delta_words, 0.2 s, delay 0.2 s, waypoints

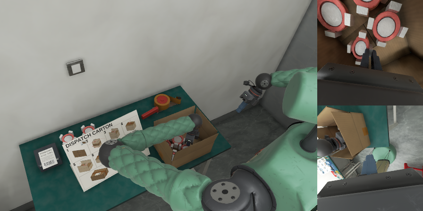R 504 1105 945, -44 87 -23, 76 50 41, 0. L 244 1312 852, 0 100 0, 29 0 96, 8. Base. Camera 1375, 4 75 65, 100 -5 0

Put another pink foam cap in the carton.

R right 0 L down 12 ccw 1 open 13
